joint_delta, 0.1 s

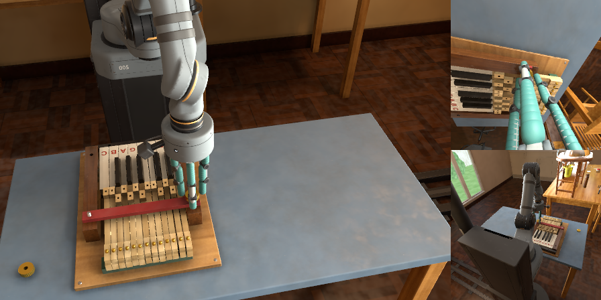R joints -18 9 31 120 -9 33 -144, 528 98 83, 1 -1 -100, 57 82 0, 38. Torso joints 717. Base. Camera 1217 46 840, -73 13 -67, 18 98 0

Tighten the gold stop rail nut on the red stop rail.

R501500500500503500496500 B500500500
